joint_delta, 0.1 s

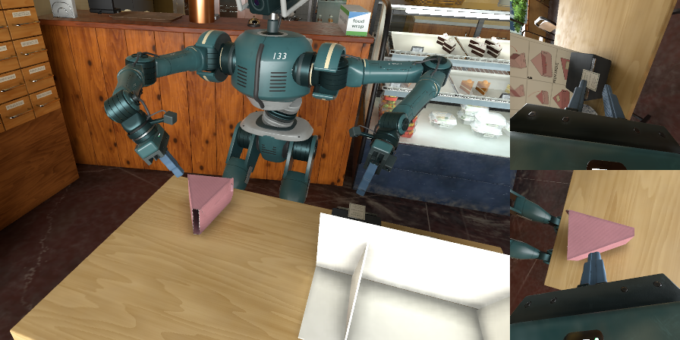R joints 92 17 -93 51 -54 86 -86, 562 -51 134, -24 49 -84, 89 46 1, 0. L joints 74 110 -92 131 -112 23 -59, 396 399 109, 76 -19 -63, -65 -6 -76, 30. Torso joints 329. Base. Camera 1206 406 602, -80 -31 -51, -38 93 4

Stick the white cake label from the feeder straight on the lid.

R500500500501500500500500 L504459487469463498535500 B500500500
